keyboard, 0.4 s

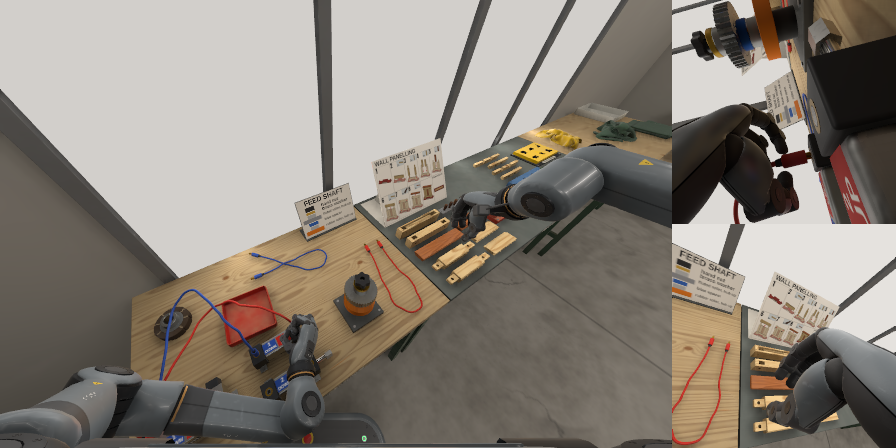R 308 398 372, 0 100 0, 0 0 100, 27, tips 17 25 124, 25 68 124, 6 69 125, -15 69 121. L -131 669 247, -69 39 62, -60 19 -78, 10, tips 17 -28 108, 26 -65 108, 6 -43 70, -13 -42 62. Base. Camera 749, 0 71 70, 100 0 0

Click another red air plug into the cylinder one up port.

L> a1 r3 x1 middle 0 0 2 ring 0 0 2
